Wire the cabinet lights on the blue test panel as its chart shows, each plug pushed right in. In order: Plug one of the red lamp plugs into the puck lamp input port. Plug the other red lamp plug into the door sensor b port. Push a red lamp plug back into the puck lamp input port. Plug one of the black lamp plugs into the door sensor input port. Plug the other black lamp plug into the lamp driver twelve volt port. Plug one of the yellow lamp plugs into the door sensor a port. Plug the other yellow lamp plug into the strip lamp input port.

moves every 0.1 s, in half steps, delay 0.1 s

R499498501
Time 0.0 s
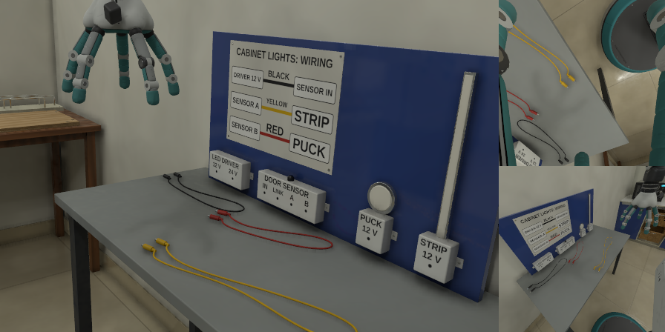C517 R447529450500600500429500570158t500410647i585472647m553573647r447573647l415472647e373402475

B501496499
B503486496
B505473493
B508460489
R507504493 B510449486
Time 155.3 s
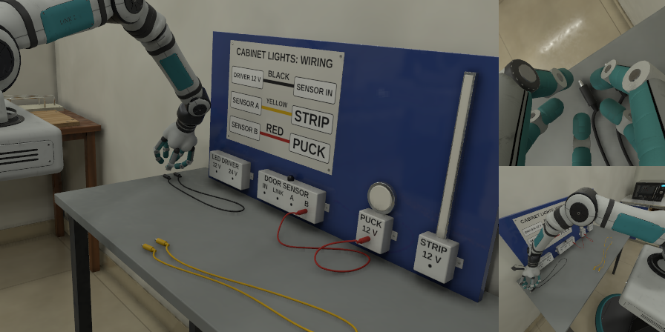C517 R442610623465584542554554436036t500474647i525492646m515521646r485521647l475492647e426493527

R491518495t500499499i501500500m501501500r499502500l499500500
R487538494
R490540493t500499500
R497526497i501500500
R500516497
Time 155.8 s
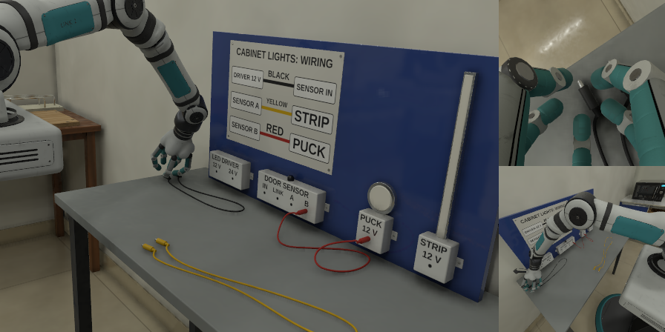C517 R440616623465584541554554436038t500473646i526492646m516522646r484522647l474492647e426496528

R500508497
hold
hold
Rm500501501
hold
Rt500502500i498500500m500500501r501500501l502500500
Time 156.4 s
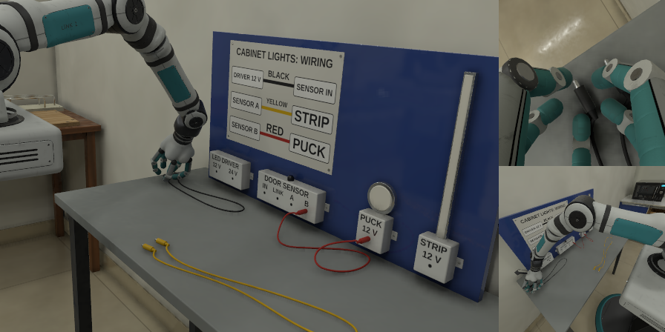C517 R440618622465584542554554436038t500472647i526492647m516521646r484521646l474492647e426498529

R500502497t500506500i495501500m498497500r503497500l505501500
R501504496t500509500i492502500m496495500r505494500l508503500
R501506496t500510500i490503500m494493500r506492500l510503500
R503504494t500506500i490503500m493493501r506493501l506502500
R501504493t500506500i495502500m497497501r503497501l506502500
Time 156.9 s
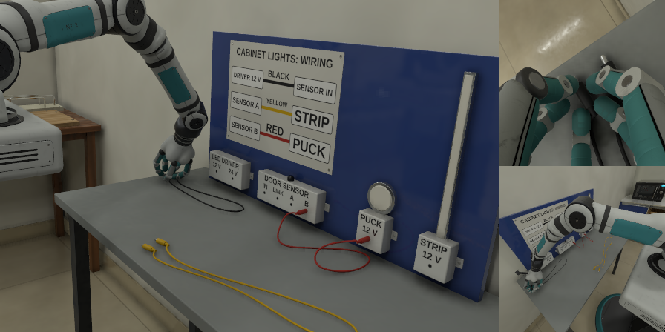C517 R440619622465584542554554436019t500483647i518494647m511514646r489514646l482494647e427499529

R501504493t500503499i496502498m498499499r503498499l505501498
R500506494t500507496i492503495m494495495r506494495l510503495
R501506496t500501500i499501500m497500500r502501500l502501500
Ri500500501m496501502r502502501
Rt500502499i497502498m496500499r504499498l504502498
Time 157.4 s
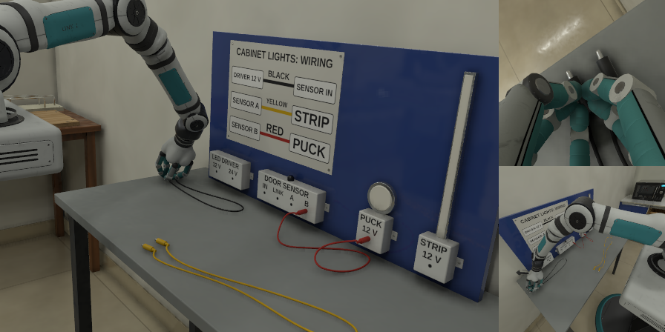C517 R441620621465584542554555436009t500487646i512495646m510508645r491508645l488495646e427499528

Rt500506497i493503496m494497496r507496496l508503495
Ri493503496
R498502496m494497497r507496497
hold
Ri509498501l492498500
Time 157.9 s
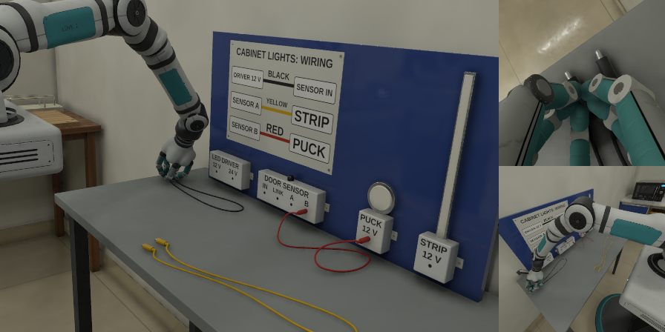C517 R441620621465584542554555436008t500488646i511496645m509508645r491508645l489496646e427499528

Ri508498500
Ri508498500r506496497l492498500
Ri510498501l490498501
Rt500504498i509498501m494498498l490497501
Ri507498501m494499498
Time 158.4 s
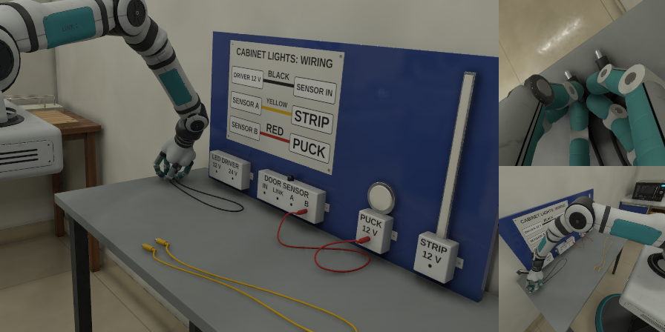C517 R441620621465584542554555436007t500489646i522493646m510507645r491507646l478493646e427499528

Ri506498501
hold
hold
hold
hold
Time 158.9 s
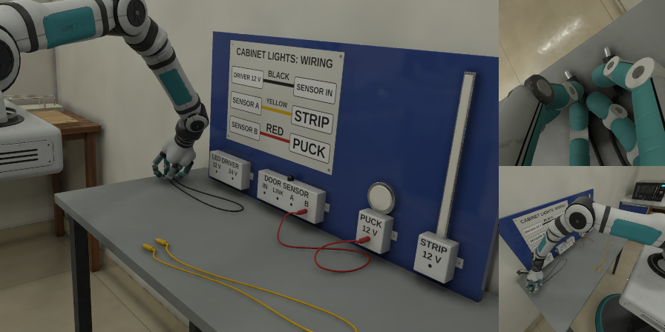C517 R441620621465584542554555436007t500489646i528490647m509507645r491507645l473491646e427499528

hold
R498500496
R498496496
R500490497i499501500
R499484499t500502499
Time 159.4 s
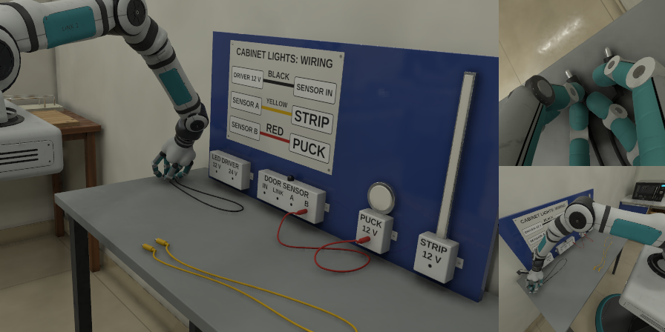C517 R441620621465584542554555436006t500490645i529490647m509507645r491507646l473491646e427499528

R500480497t500501499
R498478496
R500474497r505499498
R500470497
R500468497
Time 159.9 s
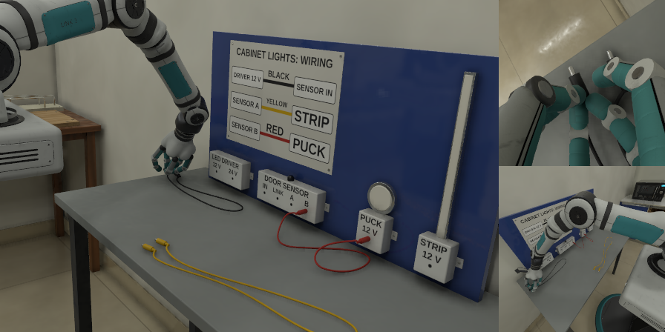C517 R441615621465584542554555436003t500492644i528491647m508507645r492505645l473491646e427495527

R500470497
R500480497m495498498
R500492497
hold
hold
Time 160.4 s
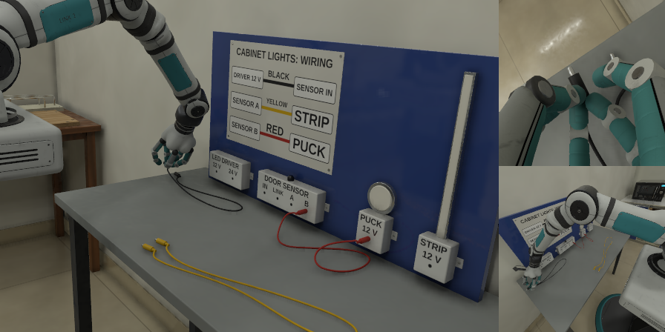C517 R441610621465584542554554436003t500492644i528491647m508507645r492505645l473491646e426491526

R493480481500502503500
R488464460499506504500
R503464440495514509500
R522478428492524515500
R536488427492530517500
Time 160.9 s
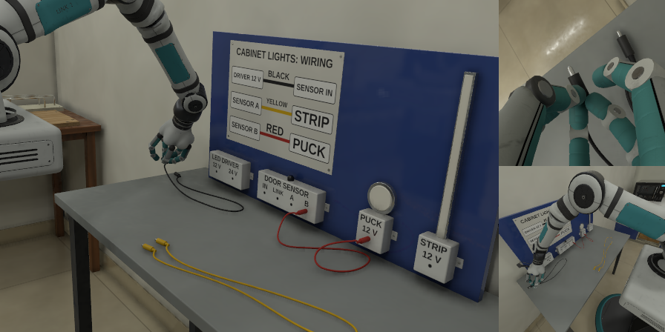C517 R441605612464583542546555430003t500492644i527491647m508507645r492505645l473491646e426483523

R542494430494532519500
R544498434495532517500
R544498437494532516500
R541498440495534514500
R542498441497534516500
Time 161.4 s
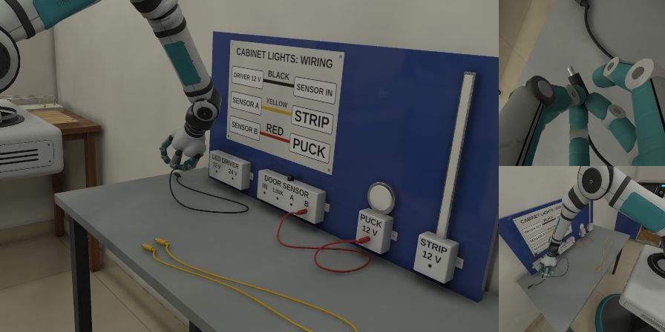C517 R453604595465580549514556418003t500492644i527491647m508507645r492505645l473491646e433476513

R542500441497534516500
R543498444498534514500
R541498446498532514500
R543498444498532514500
R543498444499534513500
